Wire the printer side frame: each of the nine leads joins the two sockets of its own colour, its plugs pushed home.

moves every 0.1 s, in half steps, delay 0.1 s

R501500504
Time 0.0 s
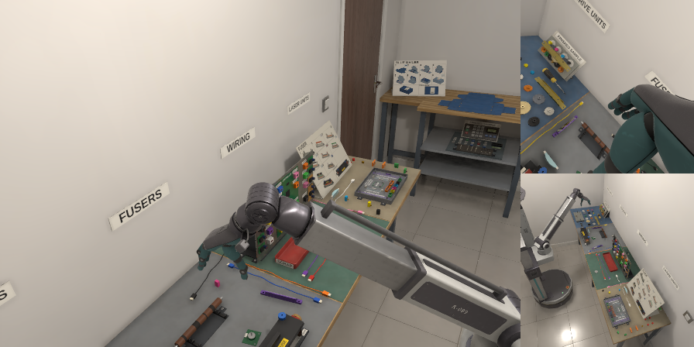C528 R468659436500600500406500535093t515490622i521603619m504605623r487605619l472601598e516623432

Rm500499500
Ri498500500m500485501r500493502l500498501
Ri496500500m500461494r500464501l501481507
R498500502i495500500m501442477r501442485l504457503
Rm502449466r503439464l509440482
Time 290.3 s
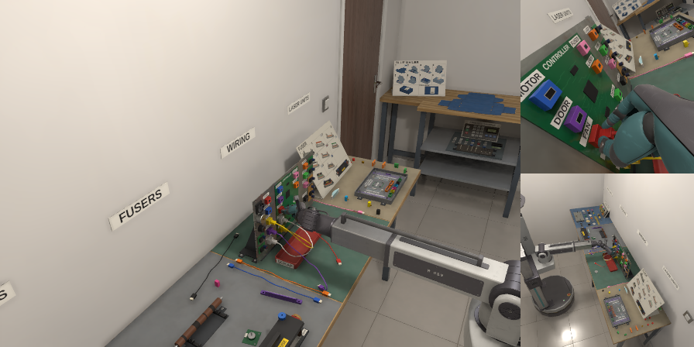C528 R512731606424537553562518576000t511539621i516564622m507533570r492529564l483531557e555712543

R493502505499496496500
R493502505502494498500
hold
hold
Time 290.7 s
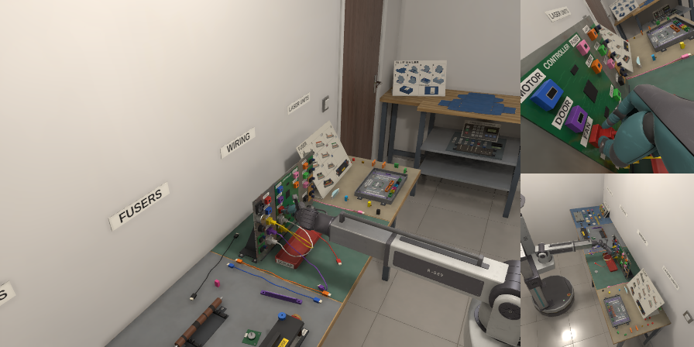C528 R512731607425539553562517576000t511539621i516564622m507533570r492529564l483531557e553710544

R491502504501500494500
R489502504500500490500
R489502506501494494500
R491504508502488500500
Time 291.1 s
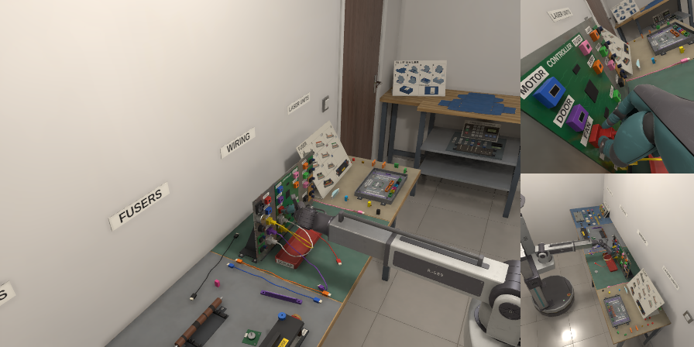C528 R512731607426542552562514577000t511540621i516564622m507533570r492529564l483531557e553710544

R491504506503492504500
R489504504503502504500
hold
hold
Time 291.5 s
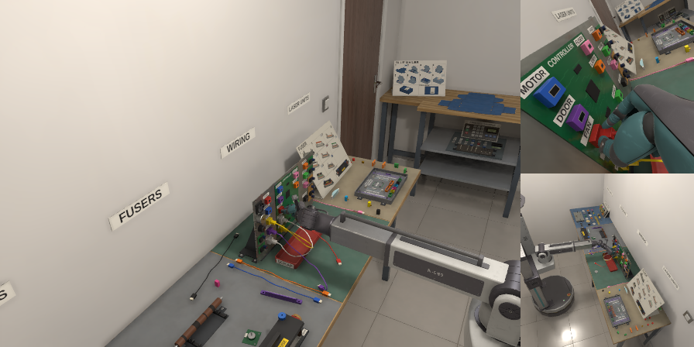C528 R512731607425540552561514578000t512540621i516564623m507533570r492529564l483531557e554711544

R494502503t506518493i504478494
R500500502t505515495i503481495
R500500500t505513496i502484496
Rt504512496i501486496
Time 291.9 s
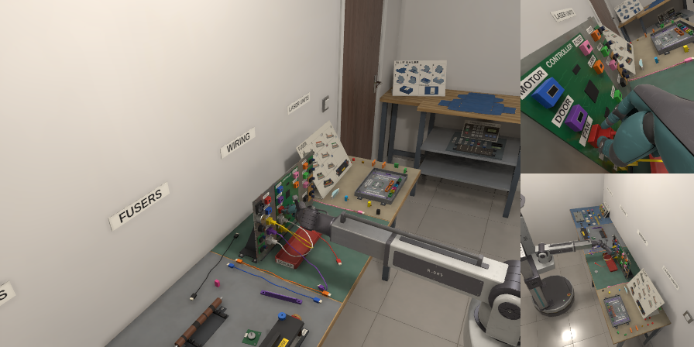C528 R512731606424540552561514578000t512538622i517563623m507533570r492529564l483531557e554711543

R500500500t504511496i501488497
Rt503509497i501488497
R500500500t503507498i501490498m500500501l501500501
Rt503505499i501492499m500500504r499501501l501500503
Rm500500506r499501503l501500505
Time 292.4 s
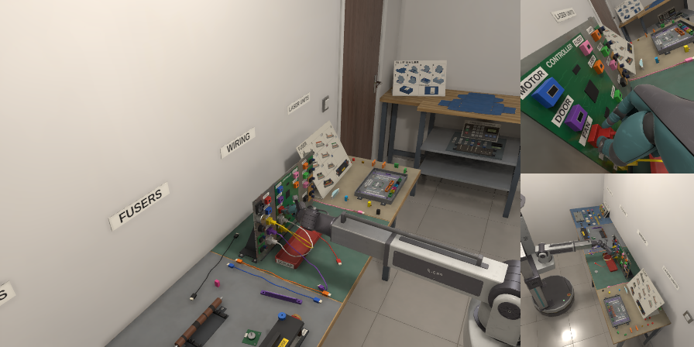C528 R512731606424540552561514578000t513538622i516565623m507533570r492529564l483531557e555711543

Ri500492498m500501506r499501504l501500505
Rl501500504
hold
hold
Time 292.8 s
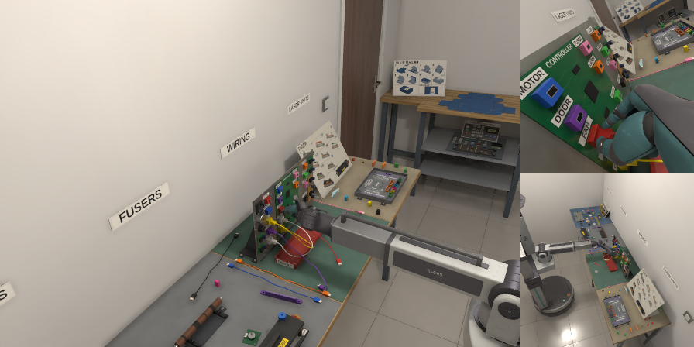C528 R512731606424540552561514578000t513538622i516564623m507533576r492530569l483531561e555711543

Rm500500502r500499500l500501502
Rt502504498i501494499m500500503r500500501
R500502500t502497499i500499500m500501503r500501503l500501504
R502500498t502491499i500503500m499503505r499502507l500501505
R513496494t501490500i499504500m499503508r499501507l500501504
R526492489i499504500
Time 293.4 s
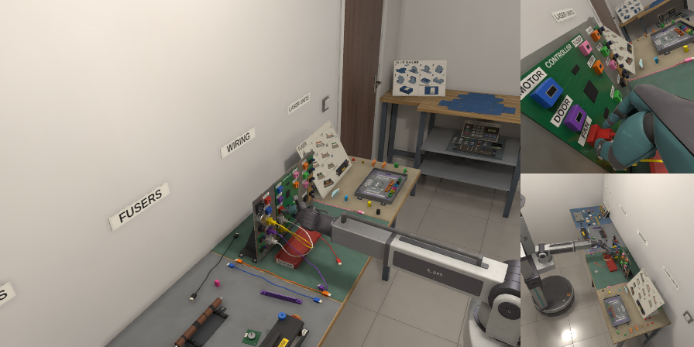C528 R513731606424540552561514578006t515530622i515567623m506536582r491531576l482532567e556711542

R536490473500502498500m500501502l500501504
R541494454497504496500i500501500m500500502
R536508430494508491500l500500502
R531520413494512487500l500500501
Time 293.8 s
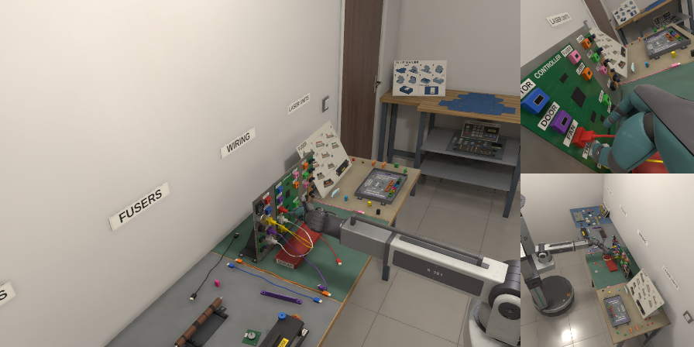C528 R521730598426542553563514577011t514527622i515568623m506537586r491531579l482532570e562709537

R530526405494514487500l500500501
R529530403491514485500
R529530403491514485500
R529530403491514485500
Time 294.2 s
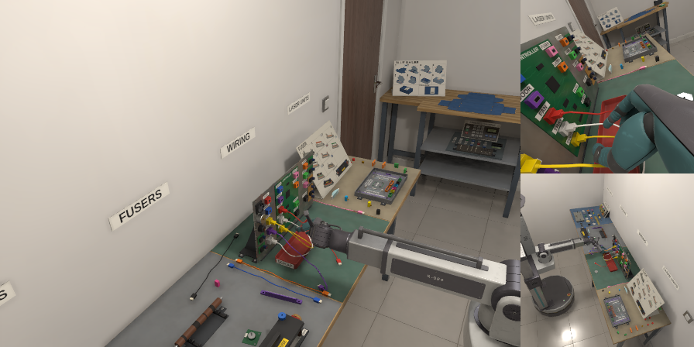C528 R529737575438553558572510568011t514527622i515568623m506537587r491531579l482532570e564711515

R530528405491512485500
R528528408491512485500
R526530408490512488500
R526530408490512488500
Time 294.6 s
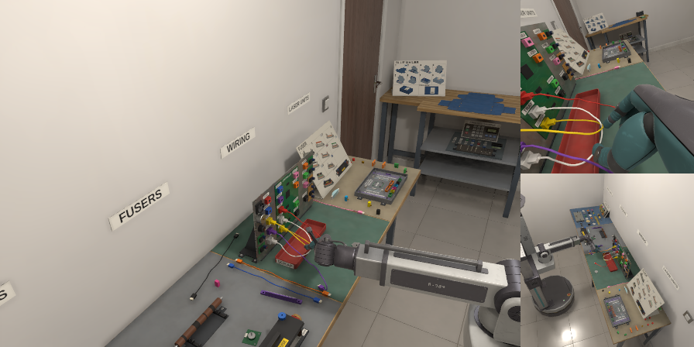C528 R535742557448561559578507562011t514527622i515568623m506537587r491531579l482532570e565712502

R528528410489512486500
R527528412490512488500
R527528414490512488500
R525528414490512488500
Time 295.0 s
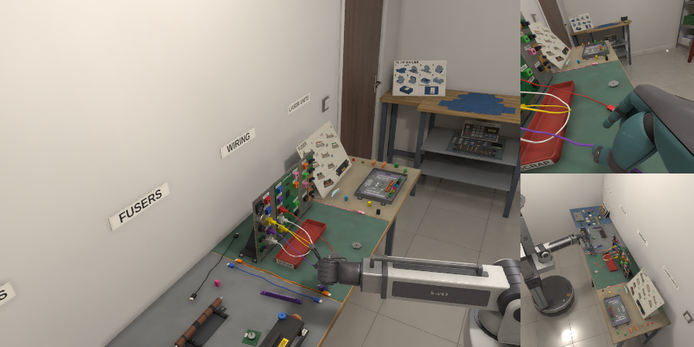C528 R543749535460570559584504554011t514527622i515568623m506537587r491531579l482532570e566715484

R523526423490512488500
R519522434492510489500
R514516455495506493500
R507510472495504497500
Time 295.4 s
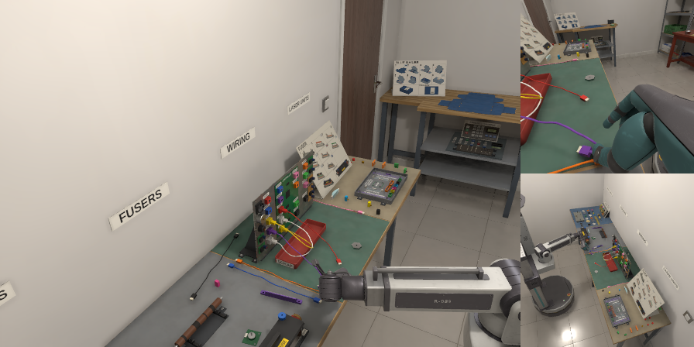C528 R548754520469575558588500548011t514527622i515568623m506537587r491531579l482532570e566717473

R502504487
hold
hold
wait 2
R493500516500502498500
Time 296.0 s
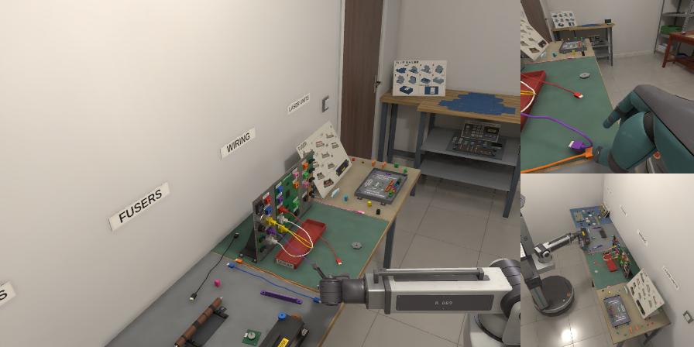C528 R548754518469576557588500547011t514527622i515568623m506537587r491531579l482532570e565717472

R483500531
R474500547500504500500
R471498554
R471500554500504500500
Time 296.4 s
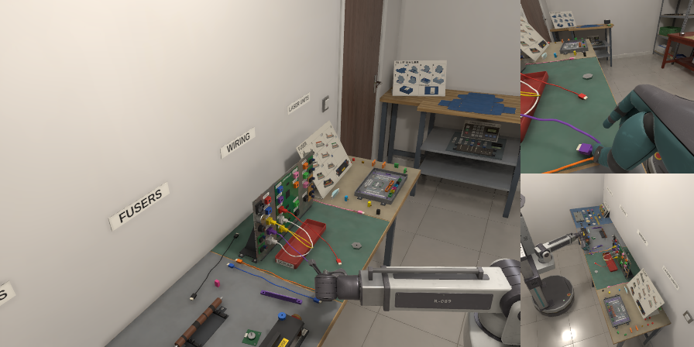C528 R545754526471577558589500545011t514527622i515568623m506537587r491531579l482532570e559717480

R476504547
R482504536
R489504526
hold
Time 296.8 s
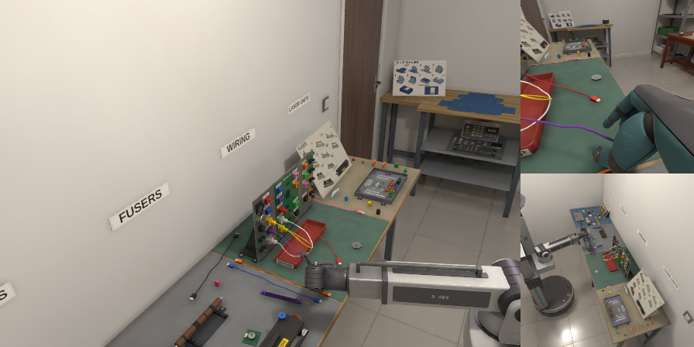C528 R540754535472577558590500543011t514527622i515568623m506537587r491531579l482532570e554718487

hold
R500500502
hold
hold
hold
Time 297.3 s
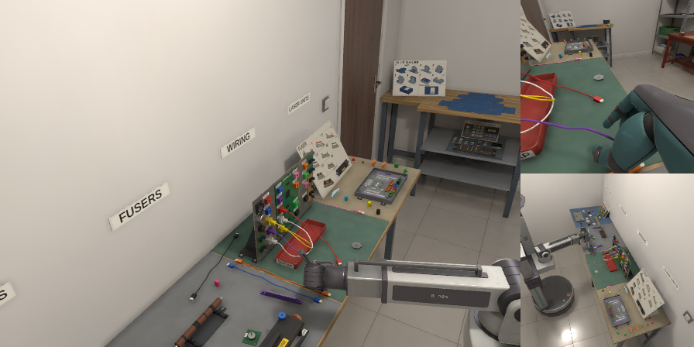C528 R540755536472576558590500544011t514527622i515568623m506537587r491531579l482532570e554718487

Rt501504500
R498498500t501505500i500499500
Rt500505500
R498498502t500504500i500499500
R499486504t500504500i500499500
R497472507t500504500i500499500
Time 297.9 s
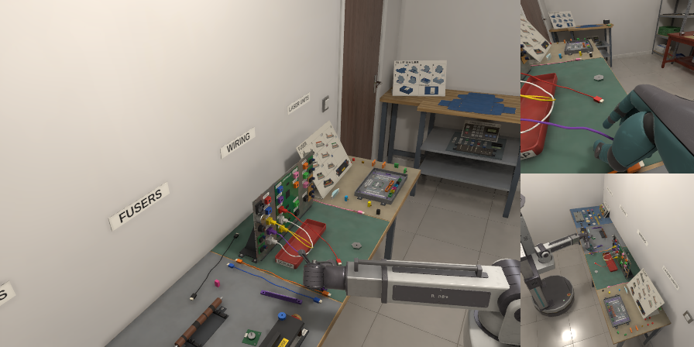C528 R540754536472576558590500543005t515532622i515567623m506536587r491531579l482532570e554717487

R496460511t500504500i500498500
R497456515t500504500
R498456525t500504500i500498500
R498458533t500504500i501497500
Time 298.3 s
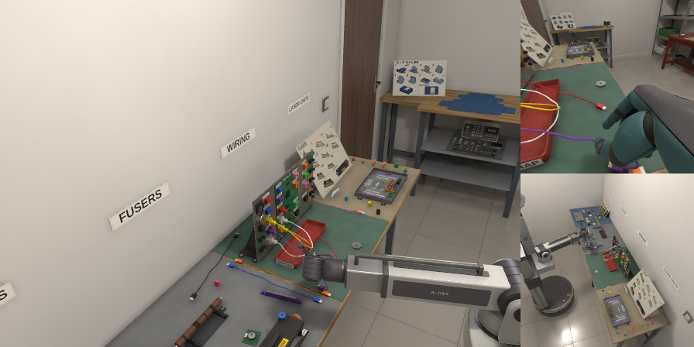C528 R539746537472577558590500544000t515537622i515566623m506536587r491531579l482532570e554711489

R497460539t500504500i501496499
R498464543t500504500i501495499
R498472535t500504500i500498500
R500480524i499503501
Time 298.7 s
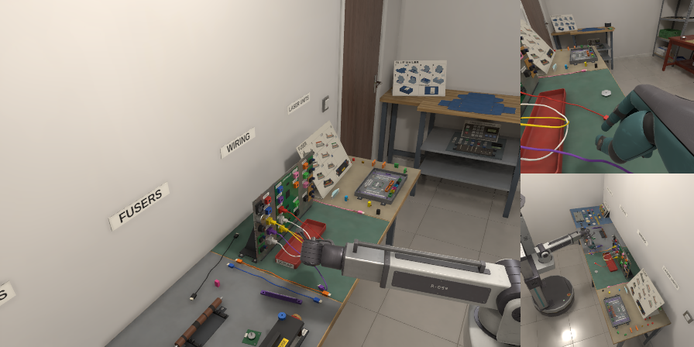C528 R539737545472577558590500544000t515540623i516561622m506537587r491531579l482532570e553703495

R500490512t499504499
Ri500499500
R498500502i500496499m500499499
Ri501495499
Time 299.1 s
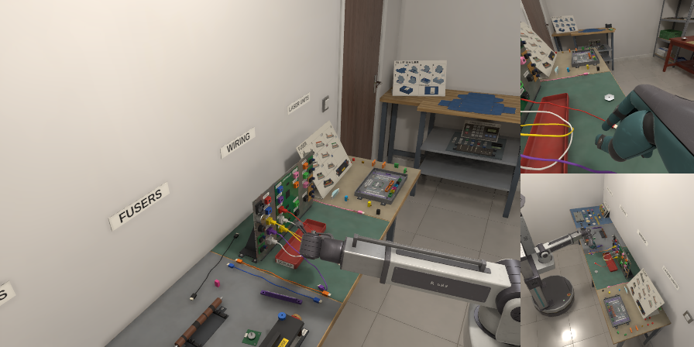C528 R539735548472577558590500544000t516541623i516563622m506537588r491531579l482532570e553701498

hold
Ri499504501
hold
Rt499501499i499503500
Ri500497499
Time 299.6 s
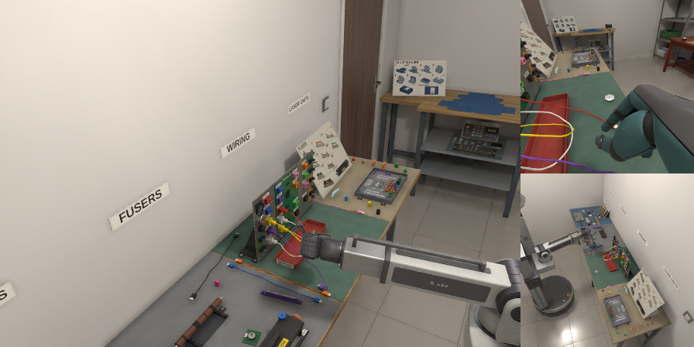C528 R539735548472576558590500544000t515541623i516563622m506537587r491531579l482532570e553701498

Ri500499500
Ri500503501
Rt500501500
Ri500499500
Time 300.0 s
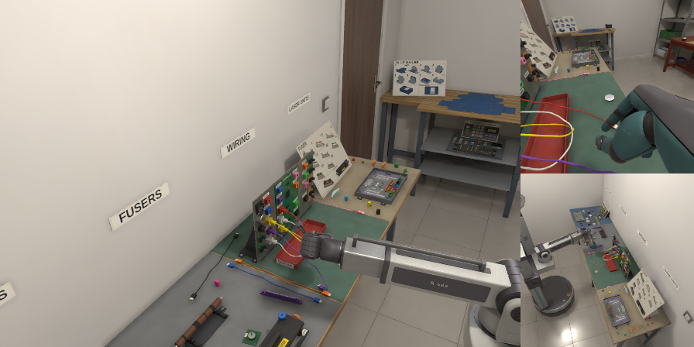C528 R539735548472576558590500544000t515540622i516563622m506537587r491531579l482532570e553701498

Ri501496499
Rt500501499i501495499
hold
Ri499504501
hold
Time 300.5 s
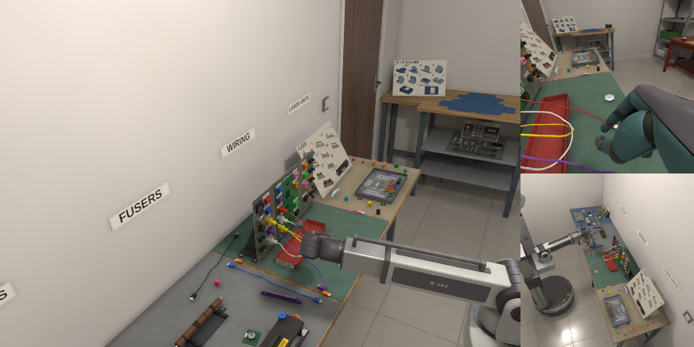C528 R539735548472576558590500544000t515540622i517560622m506537587r491531579l482532570e553701498

Rt499500500i499503501
Ri500498500
Ri501496499
Ri501495499
hold
Ri499504501
hold
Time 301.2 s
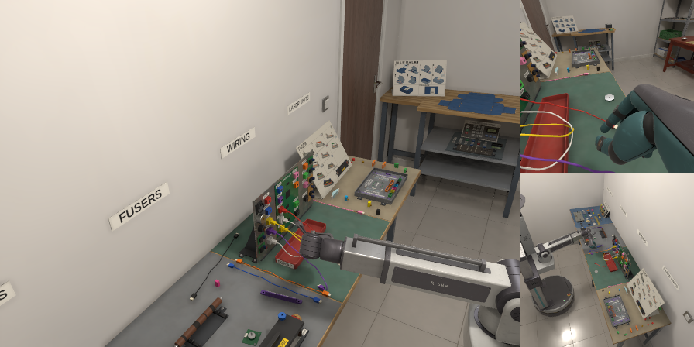C528 R539735548472576558590500544000t515539622i517559622m506536587r491531579l482532570e553701498

Ri499502501
Ri500496499
hold
hold
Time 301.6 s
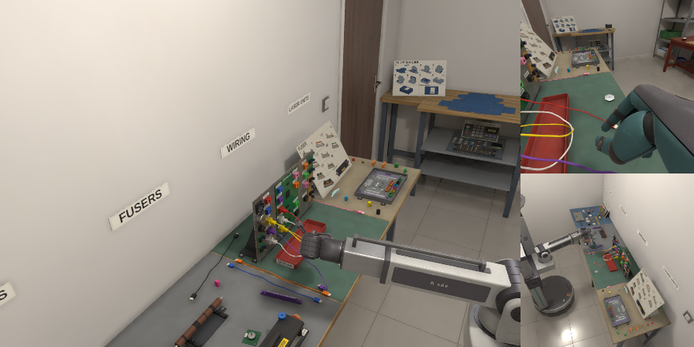C528 R539735548472576558590500544000t515539622i516558621m506536587r491531579l482532570e553701498

hold
Ri499505501
hold
hold
Ri500499500
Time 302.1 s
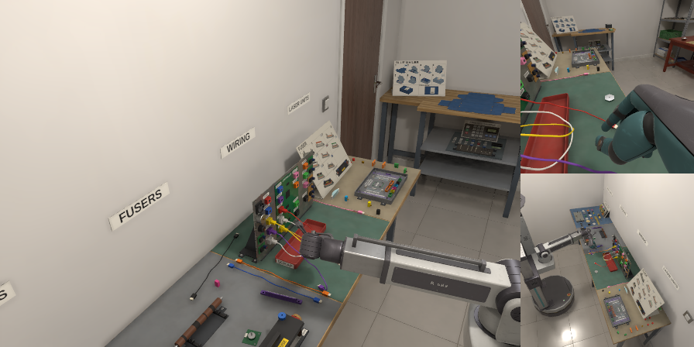C528 R539735548472576558590500544000t515539622i516563622m506536587r491531579l482532570e553701498

hold
Ri500497500
Ri501496499
Ri501495499
hold
Ri500499500
R500502500t500498500i499502501
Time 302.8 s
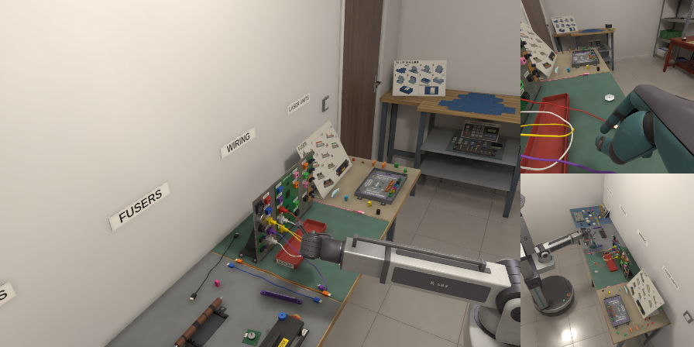C528 R539735548472576558590500544000t515539622i517556621m506536587r491531579l482532570e553701498

R501510492t500495500i499506501
R501518482t500492499i499508501
R500524476t500490499i499510501
R501530471t500492500
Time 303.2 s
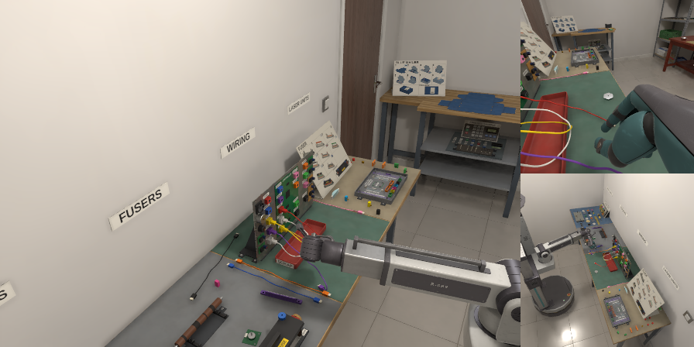C528 R539737546472576558590500544000t515535622i516561622m506536587r491531579l482532570e553703496

R503532469
R503532469
R501532473
R500534478
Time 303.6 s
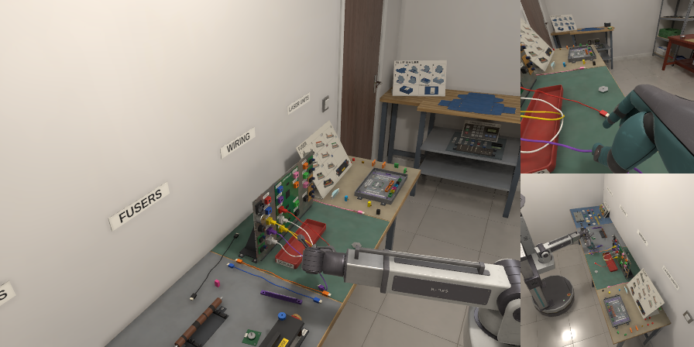C528 R540744539472576558590500543010t515527622i515568623m506536587r491531579l482532570e554710489

R499534486
R501536494
R500532500
R500526502
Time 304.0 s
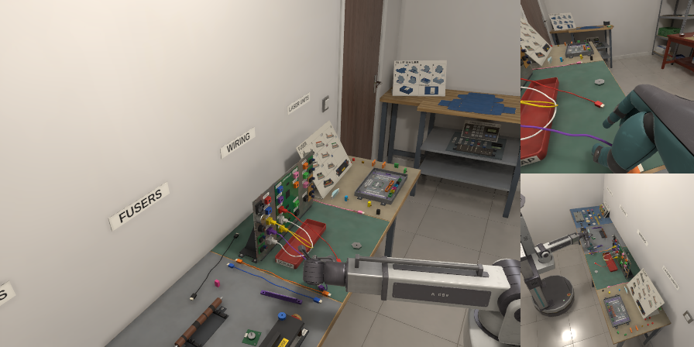C528 R540751536472576558590500543011t515526622i515568623m506536587r491531579l482532570e554715487

R500516502
hold
hold
Rt500504500i500496500
R498500502t500506500i500494499
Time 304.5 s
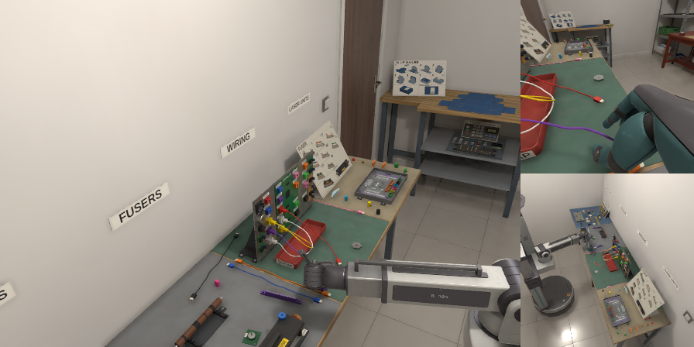C528 R540754536472576558590500544011t515526622i515568623m506536587r491531579l482532570e554717487

Rt500506500
Rt500505500i500497500
Rt500505500i500501500
Rt500504500i500501500
